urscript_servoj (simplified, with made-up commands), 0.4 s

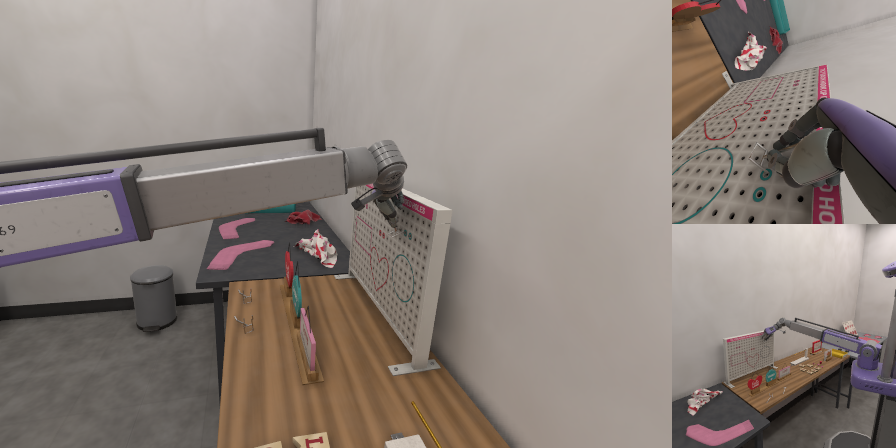R joints 12 98 290 43 -63 -101, 938 -65 344, 58 -10 -81, 32 94 11, 12, tips 23 44 120, 22 61 122, 4 83 123, -8 25 75, -17 29 66. Torso joints 694. Base. Camera 344 -616 567, 57 77 -29, 81 -58 6
servoj([0.2040, 1.7137, 0.290, 0.7488, -1.0964, -1.7595])
rq_move(221)
set_thumb([0.023, 0.044, 0.120])
set_index([0.022, 0.061, 0.122])
set_middle([0.004, 0.083, 0.123])
set_ring([-0.008, 0.025, 0.075])
set_little([-0.017, 0.029, 0.066])
set_torso([0.694])
set_base([0.000, 0.000, 0.0000])

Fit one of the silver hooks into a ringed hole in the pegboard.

servoj([0.2019, 1.7095, 0.280, 0.7491, -1.0916, -1.7614])
rq_move(226)
set_thumb([0.023, 0.045, 0.120])
set_index([0.022, 0.060, 0.121])
set_base([0.000, 0.000, 0.0006])
